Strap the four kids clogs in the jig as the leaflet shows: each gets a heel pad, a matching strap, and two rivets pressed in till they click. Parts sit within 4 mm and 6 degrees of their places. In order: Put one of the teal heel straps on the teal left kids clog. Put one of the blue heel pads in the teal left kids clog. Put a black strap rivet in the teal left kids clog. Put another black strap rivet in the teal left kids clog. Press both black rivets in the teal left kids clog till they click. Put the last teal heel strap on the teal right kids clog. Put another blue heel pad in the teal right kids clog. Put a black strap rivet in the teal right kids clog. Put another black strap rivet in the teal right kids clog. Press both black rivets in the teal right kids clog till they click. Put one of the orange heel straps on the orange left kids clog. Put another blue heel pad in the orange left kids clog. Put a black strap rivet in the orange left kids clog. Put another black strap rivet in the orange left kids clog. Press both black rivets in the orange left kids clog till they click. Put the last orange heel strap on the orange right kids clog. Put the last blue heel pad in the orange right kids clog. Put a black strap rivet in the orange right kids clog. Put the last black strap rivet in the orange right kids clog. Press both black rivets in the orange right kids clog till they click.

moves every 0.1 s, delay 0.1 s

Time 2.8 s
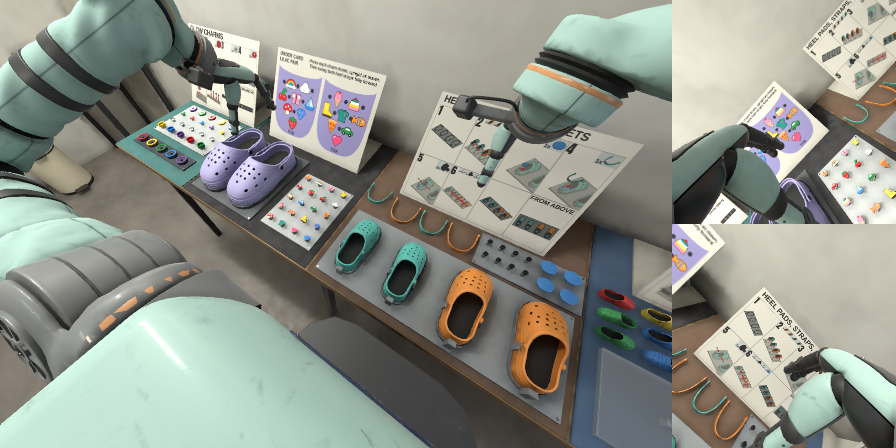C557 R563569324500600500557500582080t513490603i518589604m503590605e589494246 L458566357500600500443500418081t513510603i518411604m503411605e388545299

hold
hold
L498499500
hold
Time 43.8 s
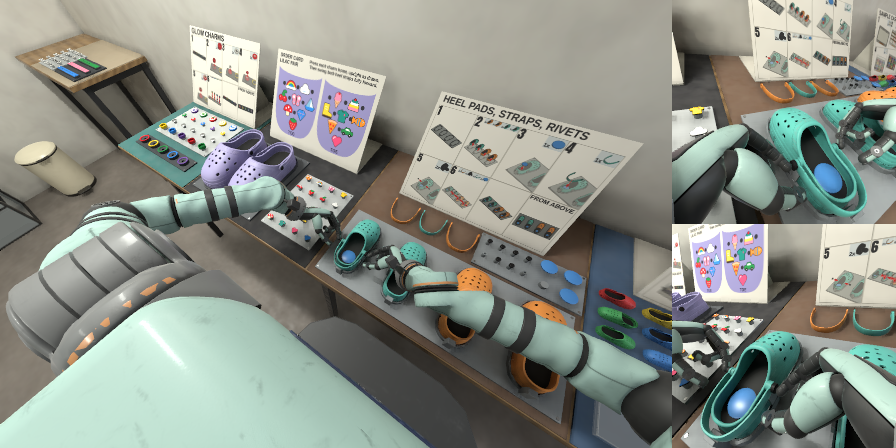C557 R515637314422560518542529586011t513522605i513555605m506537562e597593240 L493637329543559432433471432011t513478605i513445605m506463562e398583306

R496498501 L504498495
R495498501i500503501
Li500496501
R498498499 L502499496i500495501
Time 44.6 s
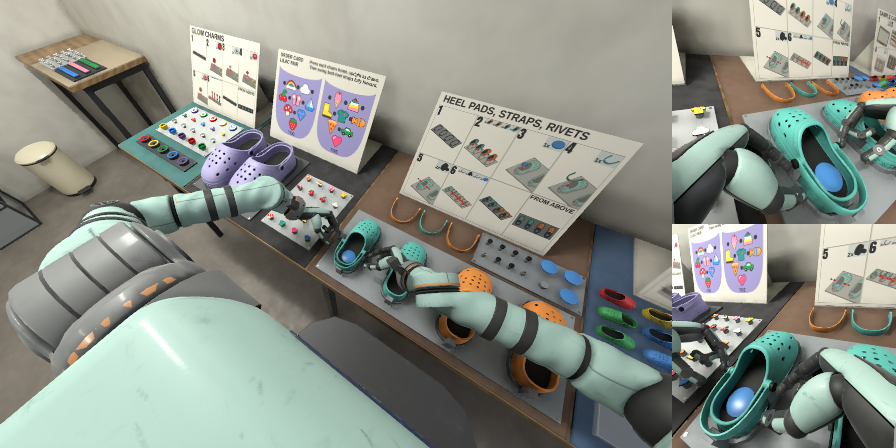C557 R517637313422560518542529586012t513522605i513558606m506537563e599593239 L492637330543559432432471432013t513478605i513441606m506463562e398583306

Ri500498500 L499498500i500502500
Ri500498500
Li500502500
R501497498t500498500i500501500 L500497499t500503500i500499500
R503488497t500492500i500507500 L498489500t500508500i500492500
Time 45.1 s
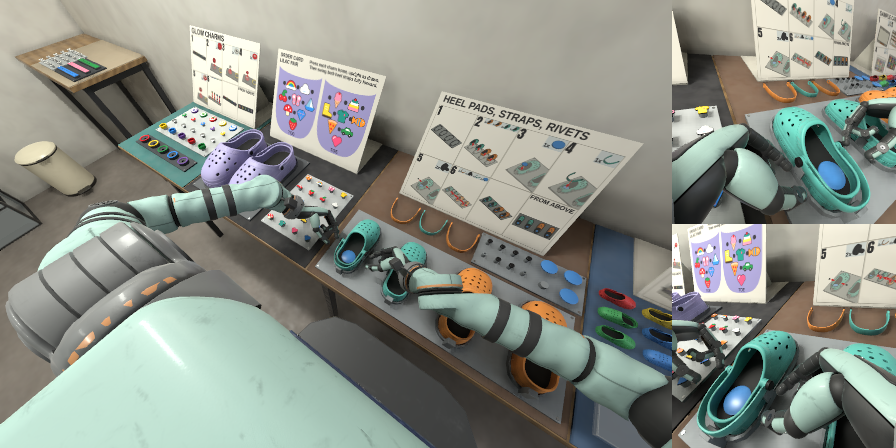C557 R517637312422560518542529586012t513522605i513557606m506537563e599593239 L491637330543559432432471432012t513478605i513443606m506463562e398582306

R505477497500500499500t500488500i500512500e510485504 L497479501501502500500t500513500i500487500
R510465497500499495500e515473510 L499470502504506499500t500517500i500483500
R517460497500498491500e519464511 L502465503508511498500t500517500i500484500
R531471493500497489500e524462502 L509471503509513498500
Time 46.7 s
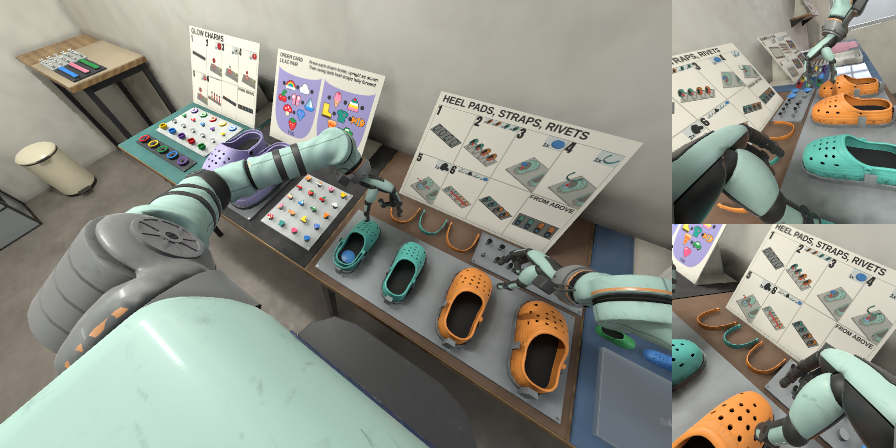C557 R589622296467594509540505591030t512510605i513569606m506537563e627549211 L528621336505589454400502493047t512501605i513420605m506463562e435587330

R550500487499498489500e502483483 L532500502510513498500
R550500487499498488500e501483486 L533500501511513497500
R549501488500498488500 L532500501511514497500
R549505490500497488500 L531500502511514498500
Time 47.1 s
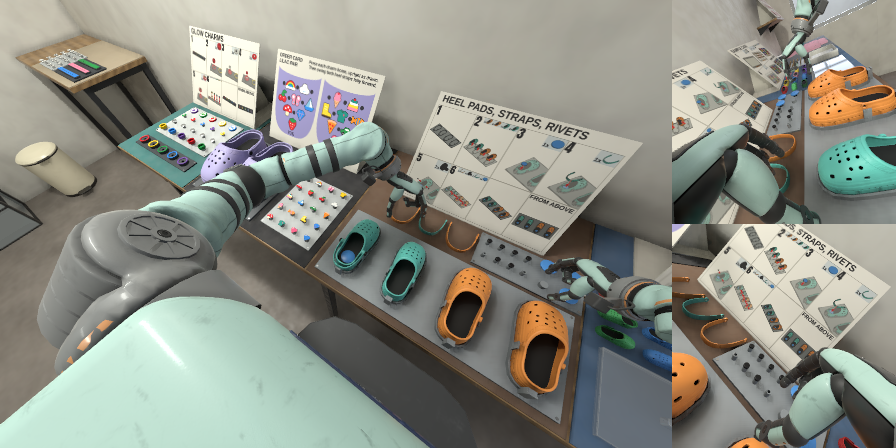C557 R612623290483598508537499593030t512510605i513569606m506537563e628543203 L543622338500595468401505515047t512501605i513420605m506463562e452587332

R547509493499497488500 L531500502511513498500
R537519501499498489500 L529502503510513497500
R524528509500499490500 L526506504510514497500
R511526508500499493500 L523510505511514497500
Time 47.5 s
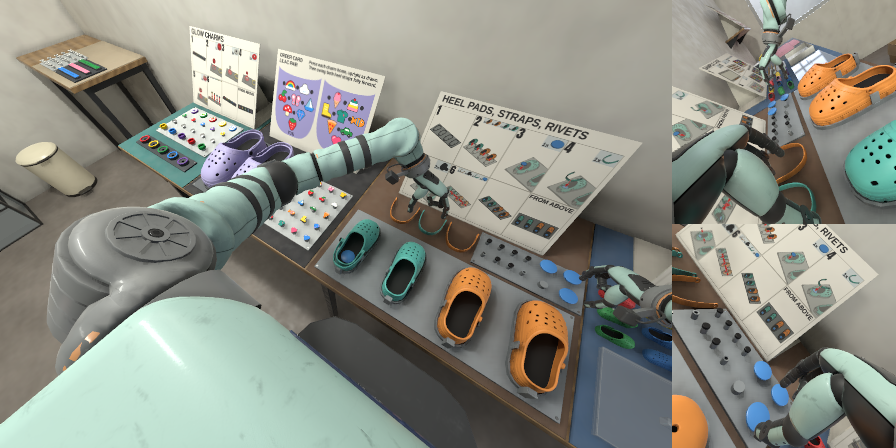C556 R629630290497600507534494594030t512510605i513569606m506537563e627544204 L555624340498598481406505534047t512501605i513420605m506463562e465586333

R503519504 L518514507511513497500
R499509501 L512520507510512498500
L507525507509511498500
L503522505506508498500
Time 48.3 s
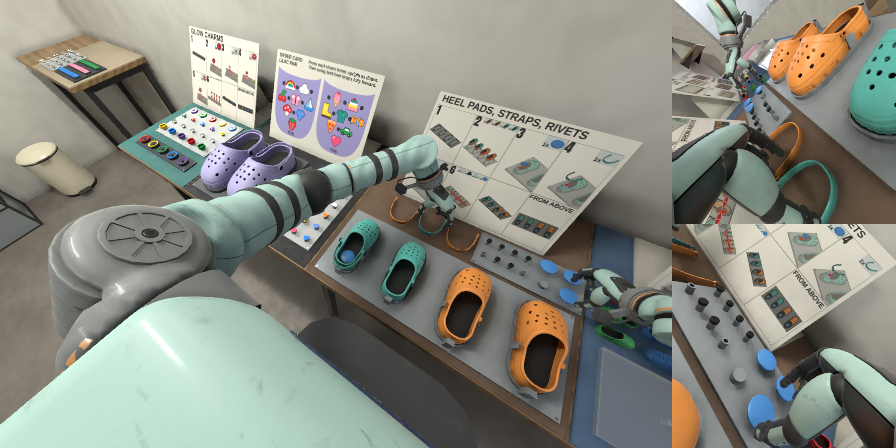C557 R631638292502600507533493594030t512510605i513569606m506537563e627552207 L563639345500600500418500558047t512501605i513420605m506463562e482586326

hold
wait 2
R498498500 L497498500
hold
hold
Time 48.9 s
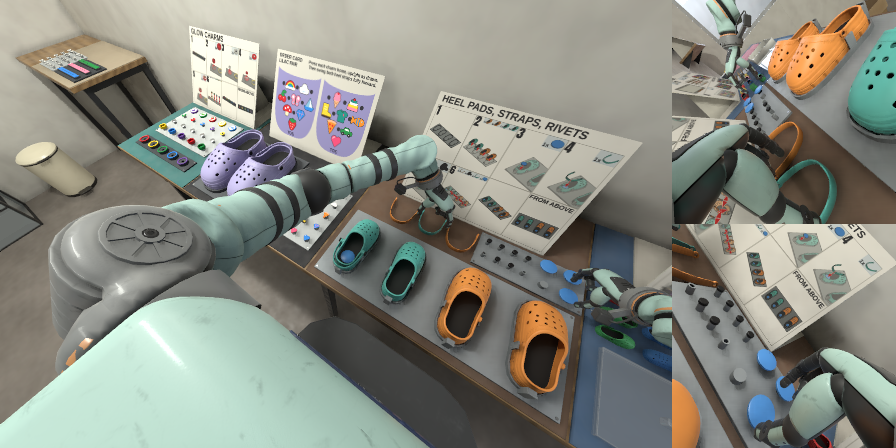C557 R631638292502600507533493594030t512510605i513569606m506537563e627552207 L563639345500600500418500557047t512501605i513420605m506463562e482587327

hold
R499506499 L499507500
R499514499 L499515500500499500500
R500514499 L499515500
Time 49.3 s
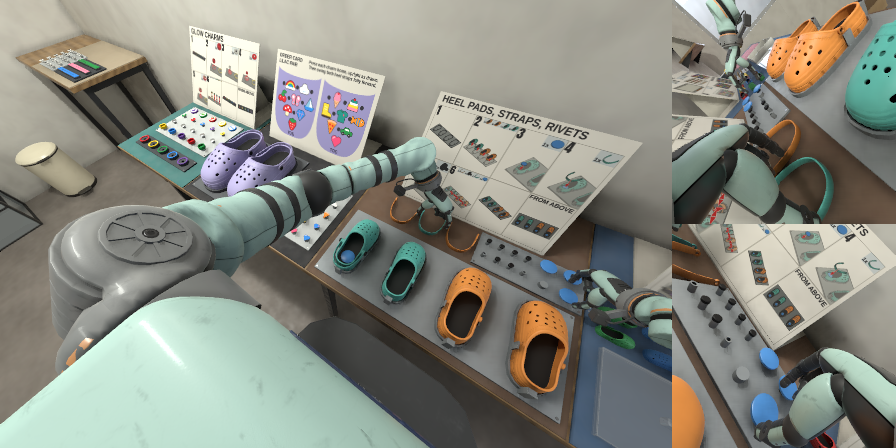C557 R631641292502600507533493594030t512510605i513569606m506537563e627555207 L563643345500600500418500557047t512501605i513420605m506463562e483588325

R499510499500501500500 L498511500501499500500
R499504499 L498505499
hold
hold
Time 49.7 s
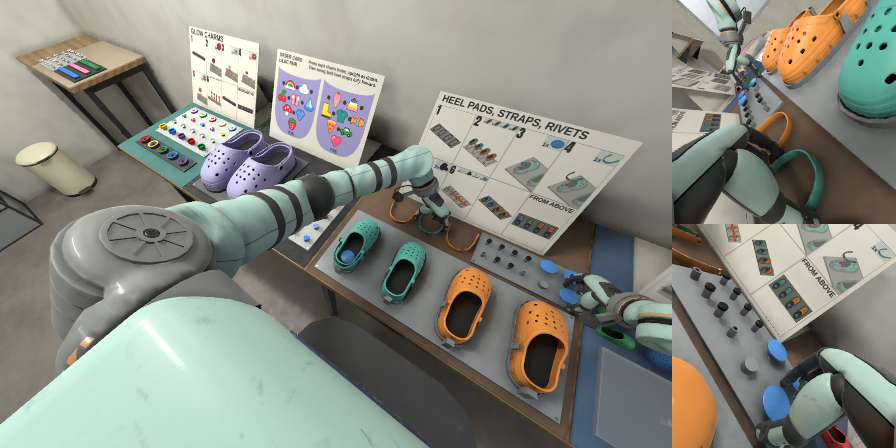C557 R631644291502600507533493594030t512510605i513569606m506537563e626558207 L563646345500600500417499556047t512501605i513420605m506463562e484589324

hold
R499499500t500505500i500498500 Lt500498500i500504500
Rt500507500i500495500 Lt500496500i500506500
Li500506500
Rt500505500i500495500 Lt500497500i500506500
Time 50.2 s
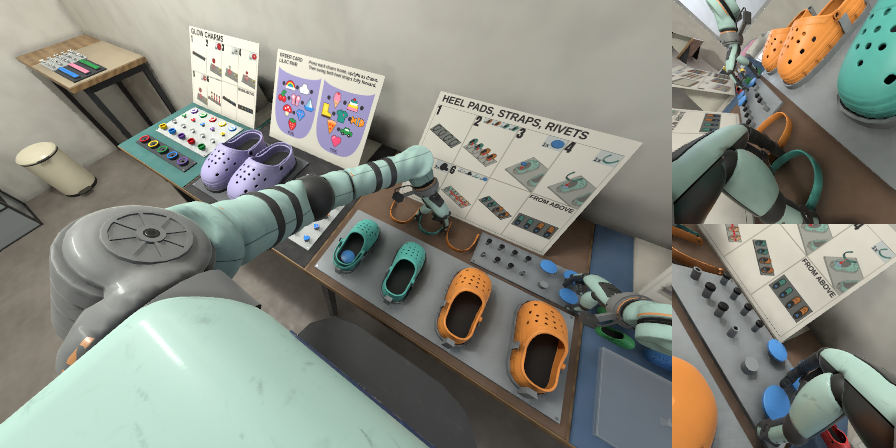C557 R631644292502600507533493594024t512515605i513566606m506537563e626558207 L563646345500600500417499556043t513499605i513424605m506463562e484589324

Rt500505500i500494500
Rt500502500i500496500 Lt500495501i500506501m500500498
Rt500504499i500495499m500500499 Li500505501m500500497
Rt501505499i501494499m500500497 Lt500493500i500506500
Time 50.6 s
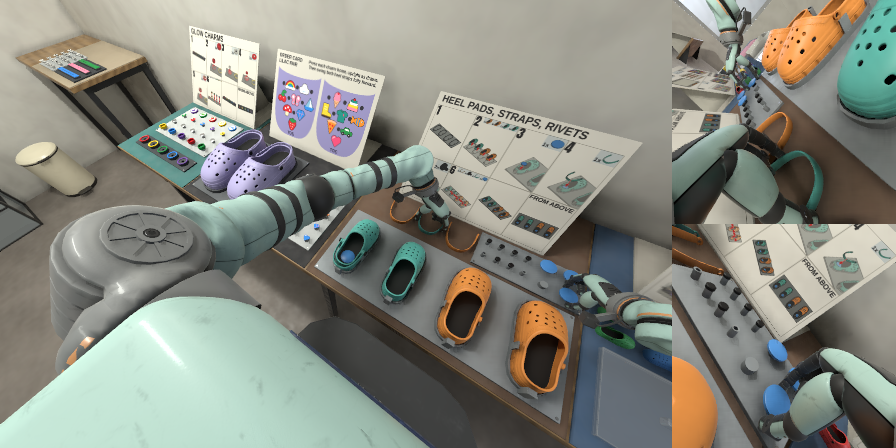C557 R631644292502600507533493594020t512517605i513563606m506537563e626558207 L563646345500600500417499556043t512499605i513426605m506463561e484589324

R499497499t501508498i501492498 L499497500m500500497
R498490499m500500497 L499492499
R495481499t500507499m500500497 L498485498
R491469497499501500500t500506499i500493499e502478497 L495476496m500500498
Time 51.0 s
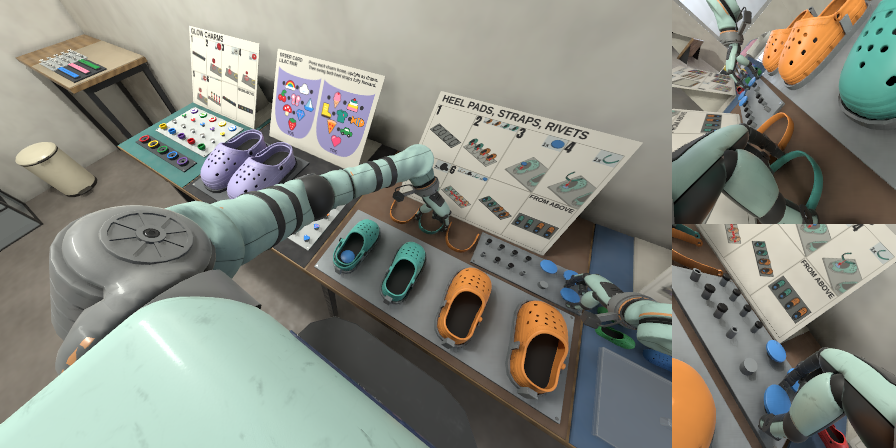C557 R631642291502600507533493594018t513519604i513562605m506537559e627555206 L563644345500600501417499556042t512499604i513426605m506463557e482588325

R484460496499502500500e502472495 L493469492
R473460496499503500500m500500498e501477496 L492467490
R464465498499504501500e500484500 L492469489
R457474502499504501500e500491507 L493475491
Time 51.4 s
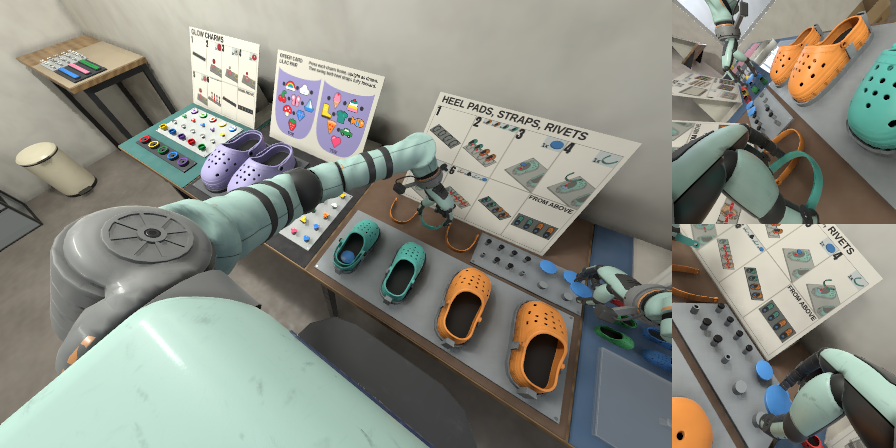C556 R622626290503600506537494593018t513519604i512562605m506537557e627545204 L561632342500600501417499556042t512499604i513426605m506463556e475586330

R451484505499503501500e499499518 L495483494
R448491506499503501500
R447494507499503500500 L499497500499500500500
R447495507499503500500 L499498499
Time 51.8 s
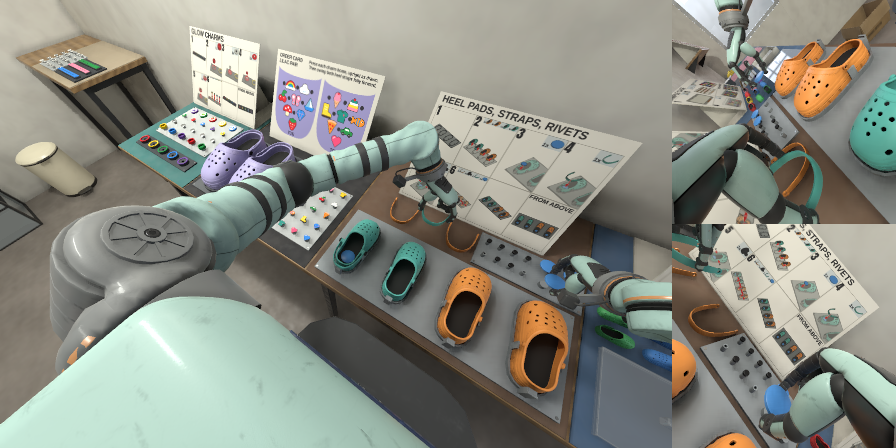C557 R601620292502600504542495591018t513519604i512562605m506537556e627547213 L559626340500600501417499556042t512499604i513426605m506463556e473585331

R447495506499503501500
R447496506499503501500e487510543
R448496506499503500500e482509546
R448496506499503500500e477510547
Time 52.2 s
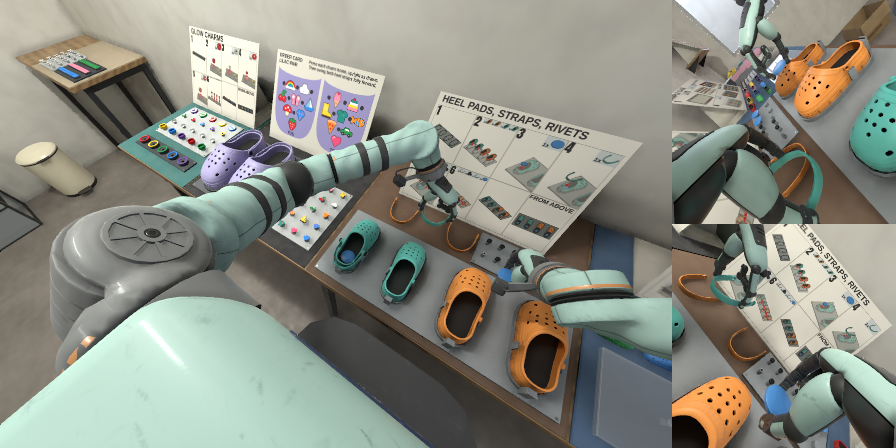C557 R577619295501600503546497589018t513519604i512562605m506537556e621552232 L559626340500600500417500556042t512499604i513426605m506463556e473585331

R447496507499503500500e473509547
R447497507499503500500e468508547
R448497506500503501500e464505544
R448500505500503501500e460506540
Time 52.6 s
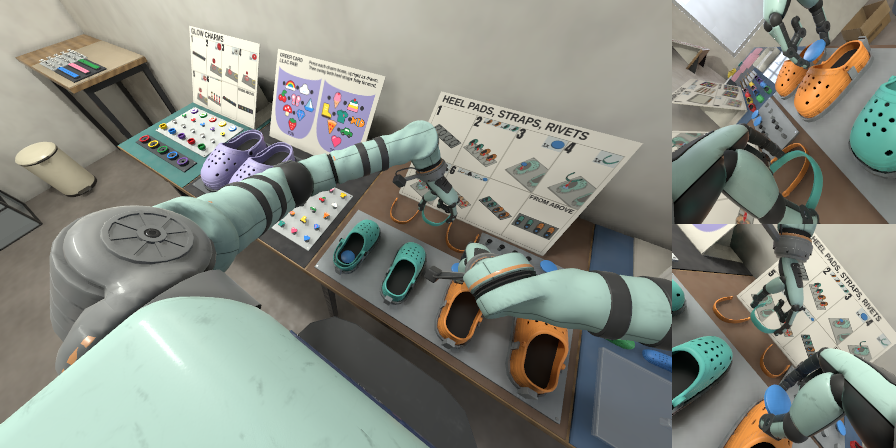C557 R554618298501600502551498586018t513519604i512562605m506537556e607555253 L559626340500600500417500556042t512499604i513426605m506463556e473585331

R451504505499503501500
R461516503499503501500
R472527500500503500500
R485525499
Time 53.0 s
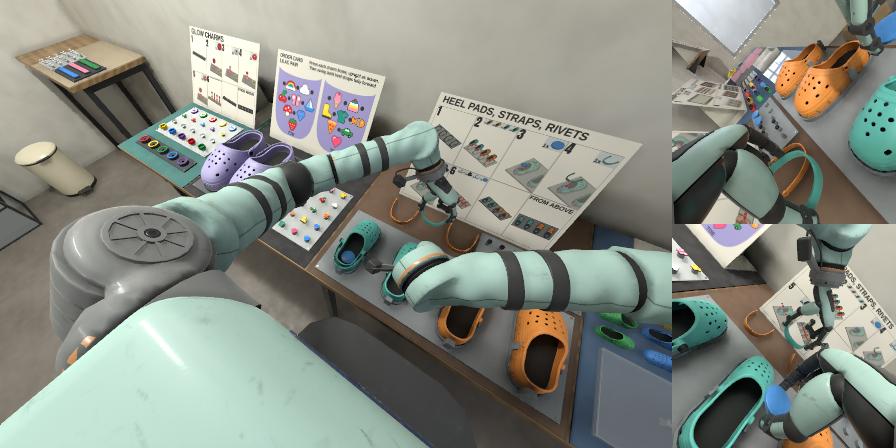C557 R535624300500600500555500584018t513519604i512562605m506537556e591562264 L560626340500600500417500556042t512499604i513426605m506463556e474585331

R495519499500501501500
R499510498
hold
hold
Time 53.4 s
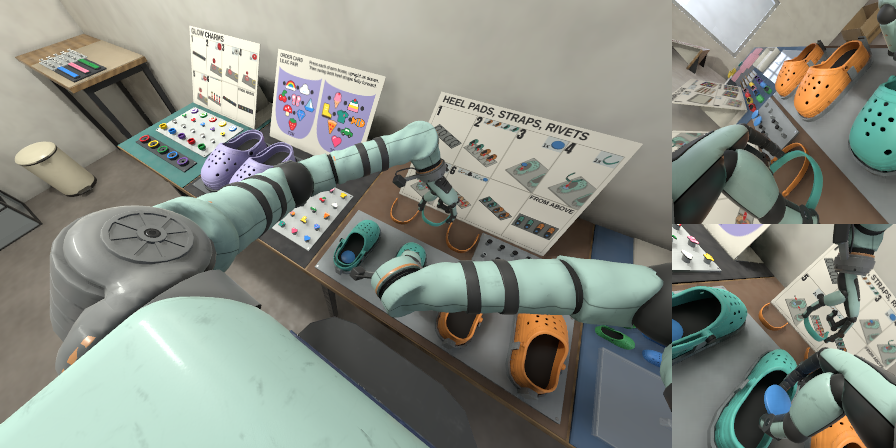C557 R532631301500600500556500583018t513519604i512562605m506537556e588566264 L559626340500600500417500556042t512499604i513426605m506463556e473585331

Rt499506499i501493499
hold
hold
R501499499
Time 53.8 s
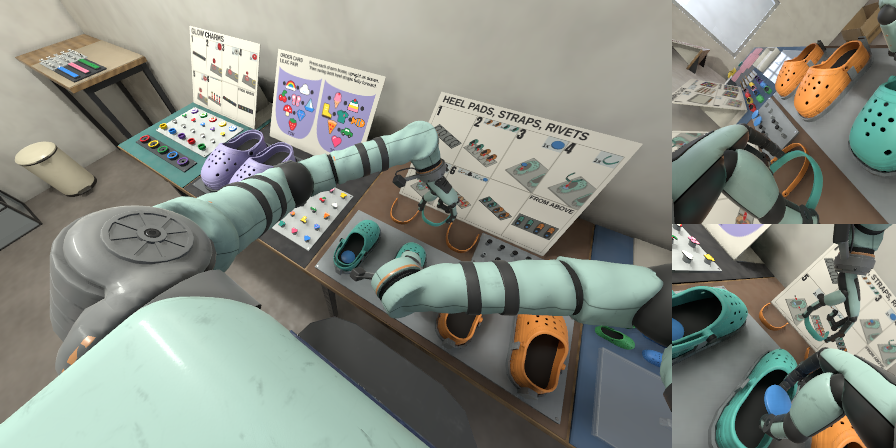C557 R532631300500600500556500583018t512519604i512562605m506537556e589566264 L559626340500600500417500556042t512499604i513426605m506463556e474585331

R502499498 L501498498
hold
hold
L500499499
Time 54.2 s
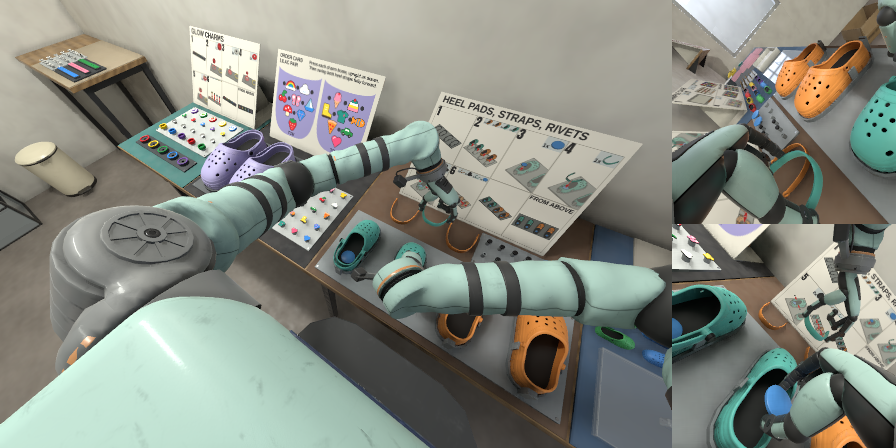C557 R533631300500600500556500583018t511519604i513562605m506537556e589566264 L560626340500600500417500556042t512499604i513426605m506463556e474585331

hold
R500504499
R499513500
R499517500
R499516500
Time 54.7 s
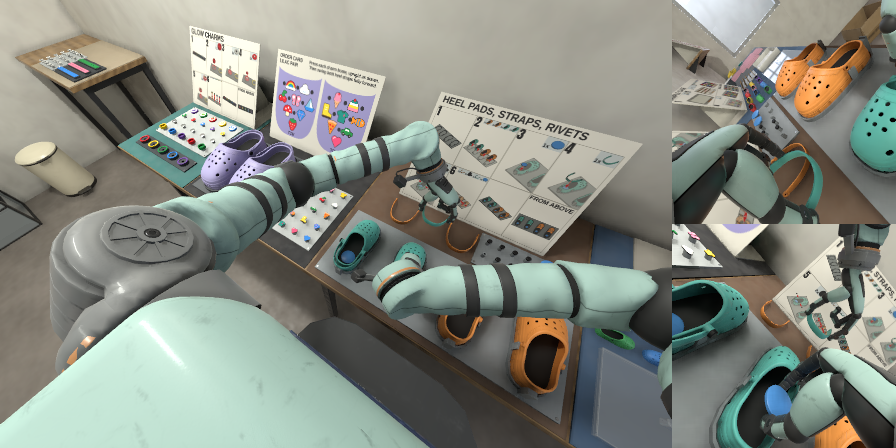C557 R533635301500600500556500583018t511519604i513562605m506537556e588569263 L560626340500600500417500556042t512499604i513426605m506463556e474585331

R500511499500500499500
R500504499
hold
hold
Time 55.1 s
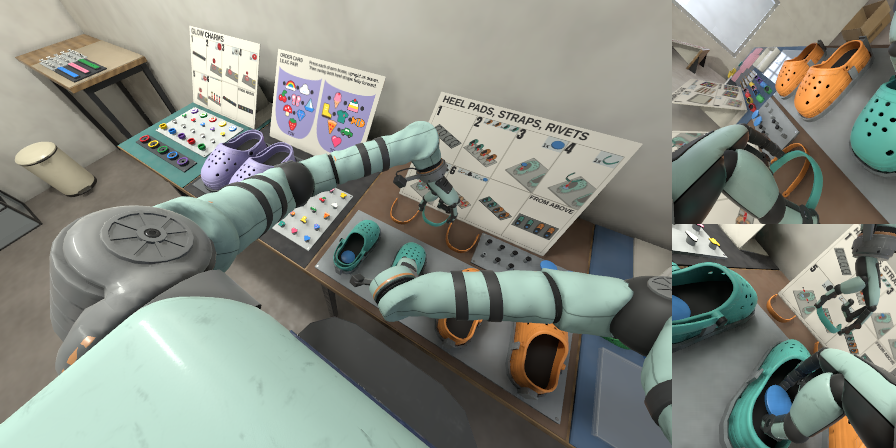C557 R533640301501600500556500583018t511519604i513562605m506537556e587572263 L560626340500600500417500556042t512499604i513426605m506463556e474585330

Rt501504499i501495499
Rt500501500i500498500
Rt500499500i500501500
Rt500499500i500501500
Rt500498500i500502500
Rt500498500i500502500
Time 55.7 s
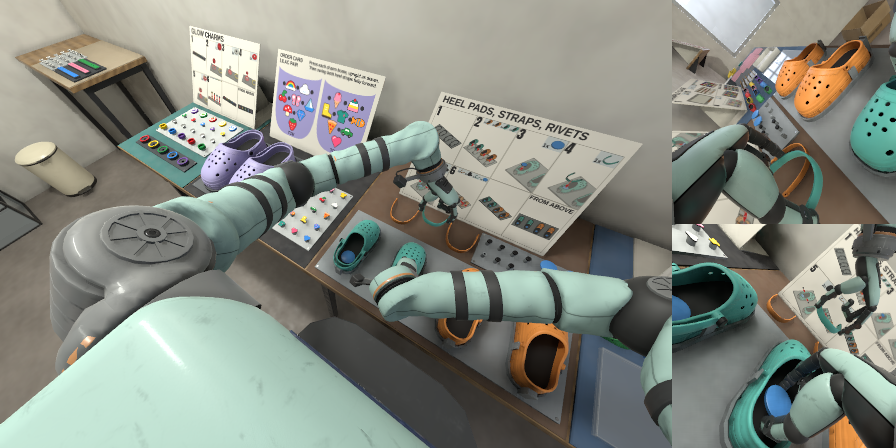C557 R533640301501600500556500583020t511517604i513563606m506537556e587572263 L560626340500600500417500556042t512499604i513426605m506463556e474585331

Rt500497500i500503500
Ri500502500m500500501
Rt501498500i500501500m500500504
Rm500500505
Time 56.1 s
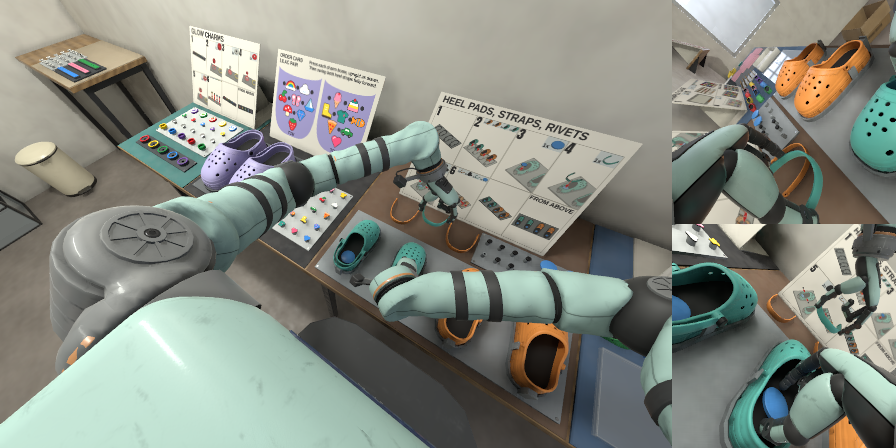C557 R533640301501600500556500583024t511514604i513566605m506537556e587572263 L560626340500600500417500556042t512499604i513426605m506463556e474585331

R500499499499500501500t501499500
R501497500494500504500m500500503
R502496501488500508500
R501495500486500510500
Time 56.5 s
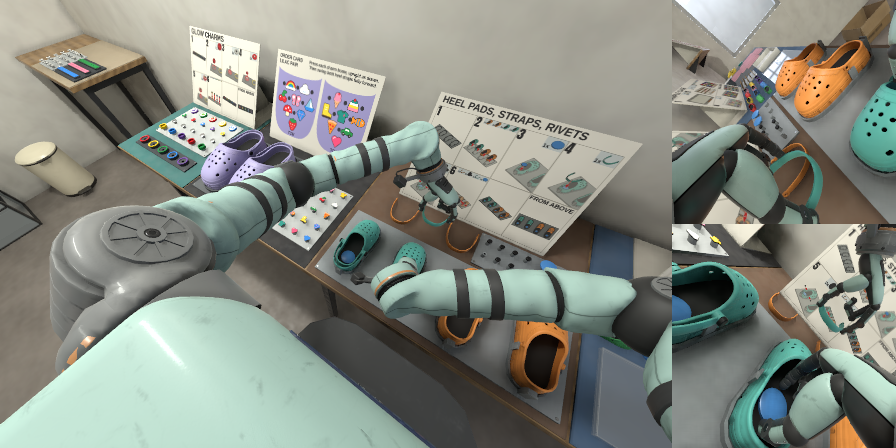C557 R533639301498600496556505583025t512513604i513566605m506537561e588571263 L560626340500600500417500556042t512499604i513426605m506463556e474585331

R500495498486500510500
R499496497487500510500i500499500
R498496496489500508500
R498497495492500506500
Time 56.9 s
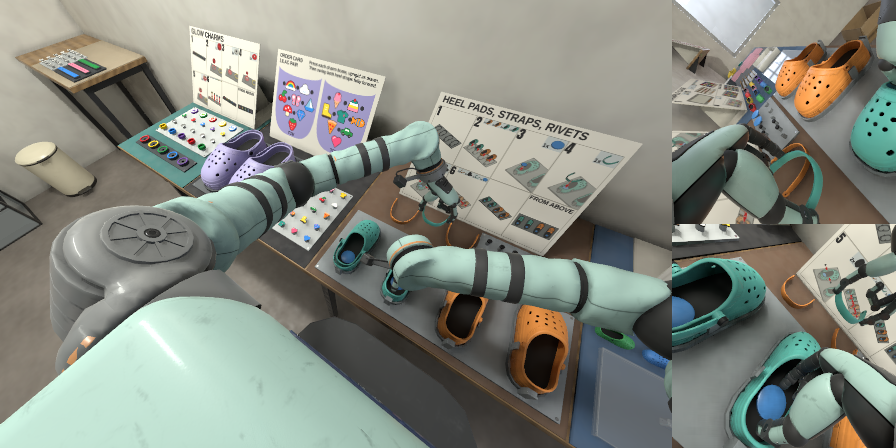C557 R532638300482594473553533578025t512513604i512566605m506537562e592569261 L560626340500600500417500556042t512499604i513426605m506463556e474585330

R498498495495500503500
R498499496
R499497497
R500489498501500500500
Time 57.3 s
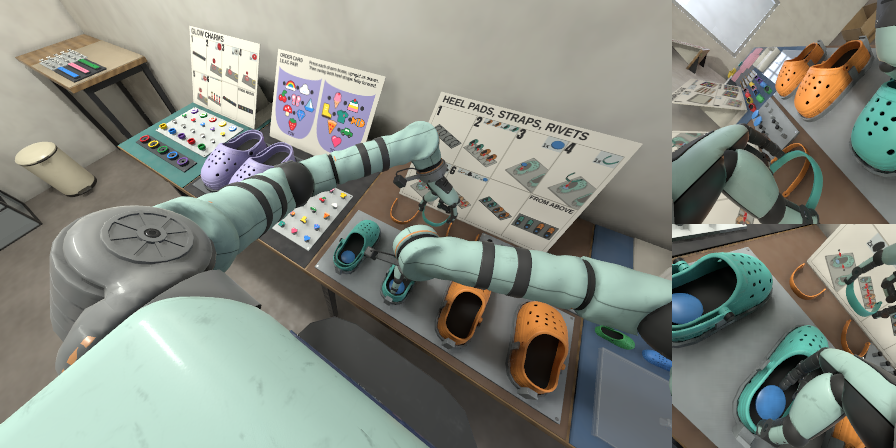C557 R531637298478592467552540576025t512513604i512566605m506537562e593569260 L560626340500600500417500556042t512499604i513426605m506463556e474585330

R501480500503500498500
R501476500505500496500
R500476499506500496500
R499485498504500497500
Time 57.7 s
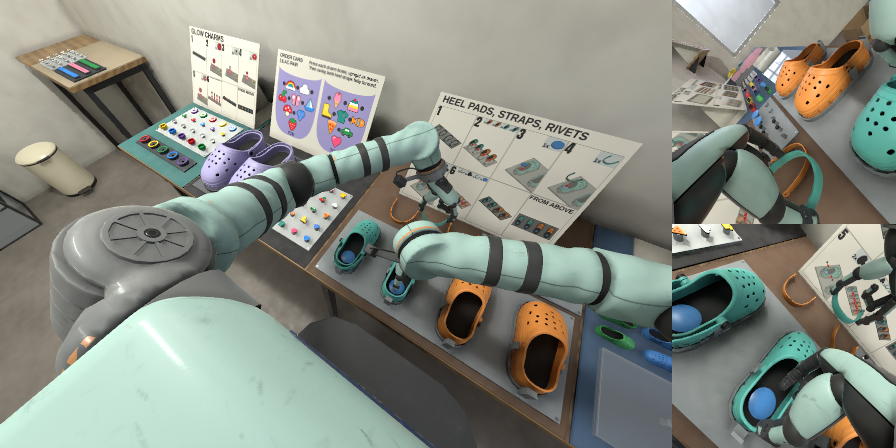C557 R532629299481594472553533578025t512513604i512565605m506537562e594562262 L560626340500600500417500556042t512499604i513426605m506463556e474585330

hold
R500498499
hold
R501498499t500503500i500497500 Lt499492501i501508501
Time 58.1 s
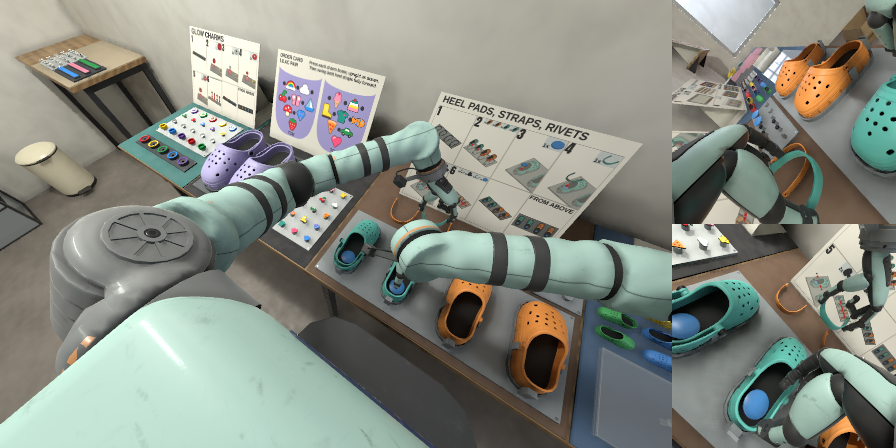C557 R532627299483595474554531579025t512513604i512565605m506537562e593560263 L560626340500600500417500556042t512499604i513426605m506463556e474585330

R509494498500501498500t500505500i500494500 Lt499488500i501511500m500500499
R519488498499503496500 Li501512500m500499498
R530484499497504493500t500504500i500494500
R540482499495505491500t500504500i500495500 Lt501488501m500499498
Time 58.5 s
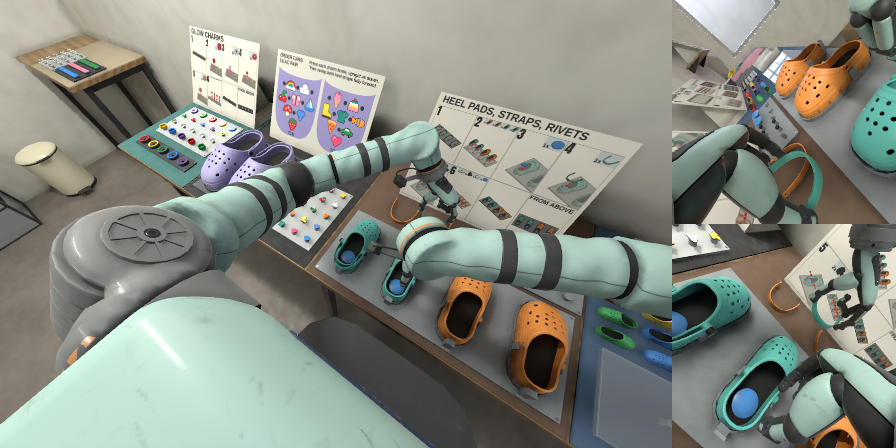C557 R538624298486595474557529577018t512517604i513560606m506537562e597555261 L560626340500600500417500556041t511498604i513426605m506463555e474585330

R546485502495506490500
R549489505495506490500t500504500 L499497497
R550494508495506489500i501495499 L495492491
R550498509495506489500t500501500i500500499 L489487483
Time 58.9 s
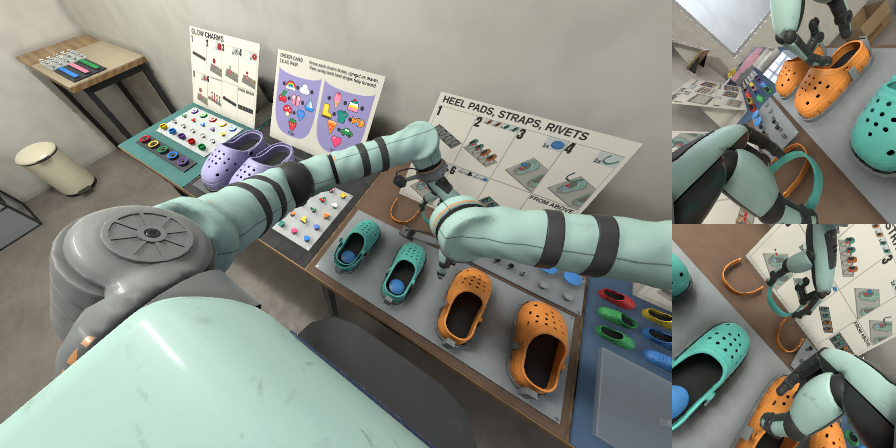C557 R556619300496595468567526570013t512521604i513556606m506537562e602548258 L560626339500600500417500556042t511498605i513426605m506462553e473585331

R549500510496506489500t500501500i500501500e507502494 L480484472
R549502511496506489500 L473484464
R549502512496505490500 L469487460
R550502512496505490500 L467490458
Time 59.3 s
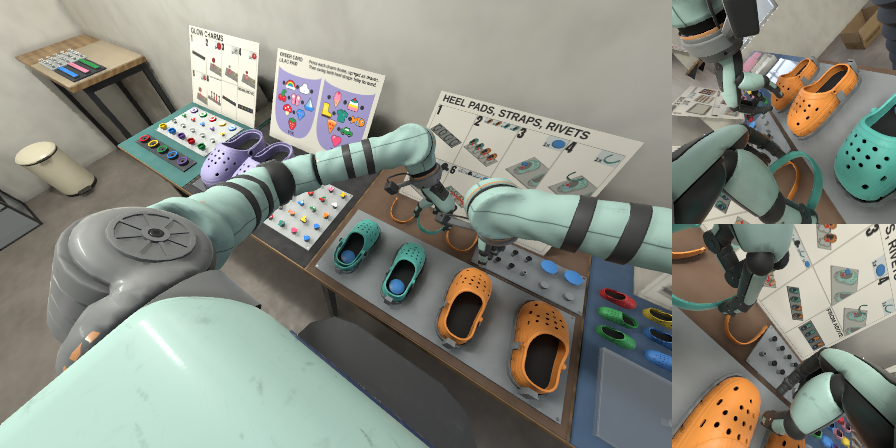C557 R579619304507592461577520561012t512522604i513556605m506537562e605546255 L551620328500600501417500556042t512498605i513426605m506462553e462586332

R550504511496506489500 L467493456499501500500e470507495
R549506511496506489500 L467495456t502488500e473508493
R547510512496506489500 L468500456e475508492
R545517513496506488500 L471508458e478512489
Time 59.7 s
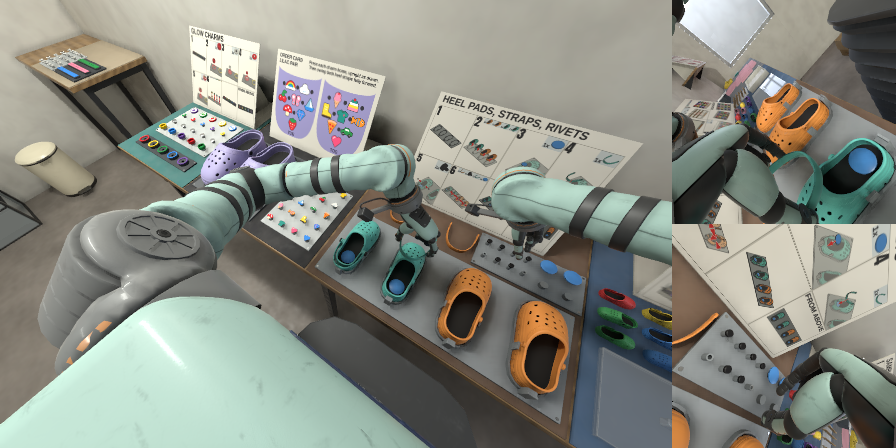C557 R601621310517587453584512553011t513522604i513556605m506537562e605549256 L537617310501600501417500556042t512498605i513426605m506462553e449589331

R535526513496505489500 L483523468
R522533511497504491500 L495534480500500500500
R511530507499502493500 L500531490
R504521502500500496500 L500522496
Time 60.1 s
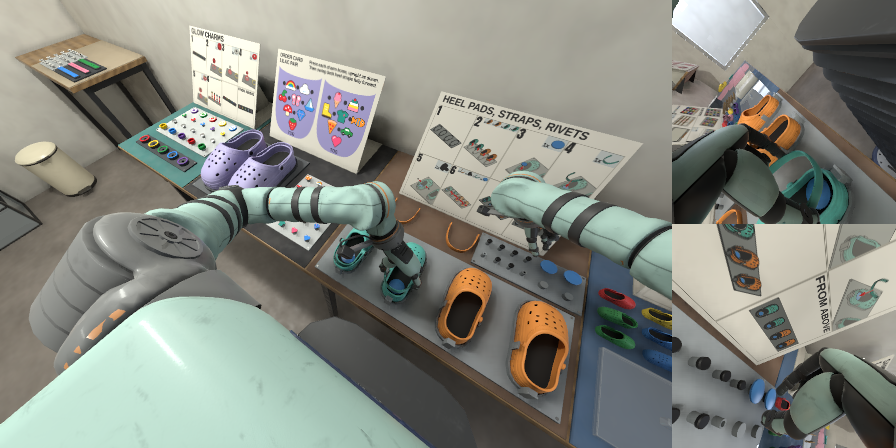C557 R617632315524580445590503544011t513522604i513556605m506537562e594562262 L529627296501600501417500556042t513498605i513426605m506462553e441597324

R501510500 L500510498
L500501498
hold
R499499498 L500499499
